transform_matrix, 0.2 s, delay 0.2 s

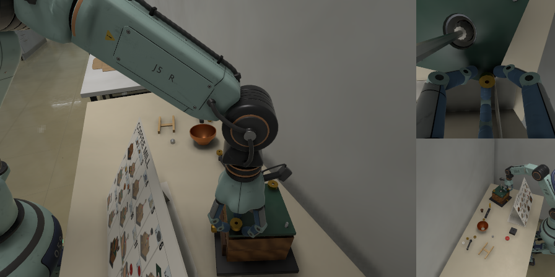R 467 -235 903, 0 0 -100, -55 -83 0, 30, tips 0 -23 146, 20 12 147, -20 12 146. Base. Camera 316 -458 1303, 30 76 -57, 93 -37 -1
matrix: 0.832 -0.555 0.001 0.467 -0.555 -0.832 -0.002 -0.235 0.002 0.001 -1.000 0.903; gripper: 0.030; thumb: 0.000 -0.023 0.146; index: 0.020 0.012 0.147; middle: -0.020 0.012 0.146
base: 0.000 0.000 0.000

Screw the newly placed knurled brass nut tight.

matrix: 0.953 0.302 0.002 0.465 0.302 -0.953 -0.001 -0.234 0.002 0.002 -1.000 0.903; index: 0.019 0.012 0.147
